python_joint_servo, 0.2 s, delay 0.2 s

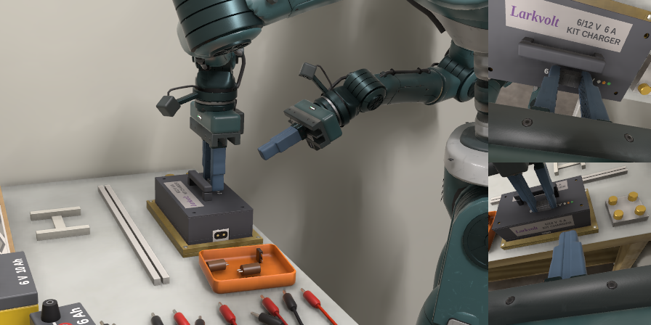R joints 7 30 -60 118 -9 -37 33, 362 27 99, 63 62 -46, 70 -71 1, 0. L joints 69 37 -98 102 -111 74 -67, 412 137 73, 1 -1 -100, 70 -72 1, 25. Torso joints 509. Base. Camera -40 1138 451, 35 -89 -30, -93 -38 3
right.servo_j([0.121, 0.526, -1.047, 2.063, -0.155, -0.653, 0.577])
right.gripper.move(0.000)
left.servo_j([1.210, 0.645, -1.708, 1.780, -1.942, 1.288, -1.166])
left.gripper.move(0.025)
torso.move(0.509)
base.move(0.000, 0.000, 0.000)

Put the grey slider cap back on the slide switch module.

right.servo_j([0.122, 0.526, -1.048, 2.064, -0.154, -0.654, 0.576])
left.servo_j([1.210, 0.646, -1.709, 1.783, -1.944, 1.288, -1.163])
left.gripper.move(0.036)
